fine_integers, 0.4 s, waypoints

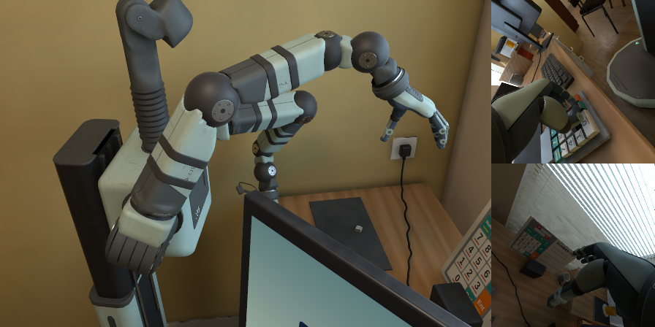R 562 15 565, 0 0 -100, 100 0 0, 81, tips 13 -10 103, 18 89 104, 3 90 105, -11 90 102. L 238 289 29, 1 0 -100, -29 96 0, 0, tips 14 -33 91, 16 -43 92, 5 -36 62, -8 -34 55. Base. Camera 402 -822 1065, -16 81 -56, 99 16 -6
56226,1471,56457,22212,22213,-44,8060,1252,-1034,10329,1776,8898,10428,330,8962,10528,-1056,8989,10218,23791,28887,2874,-4537,31018,12,0,1440,-3303,9078,1591,-4307,9177,514,-3615,6212,-808,-3393,5548,0,0,0

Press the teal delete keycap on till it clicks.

56197,1465,56462,22213,22214,-56,8060,1251,-1032,10330,1776,8896,10428,329,8961,10529,-1056,8988,10219,23772,28847,1710,-4543,31018,16,29,1524,-3902,8724,1713,-3675,8810,515,-3616,5914,-808,-3393,5248,-1,-4,0
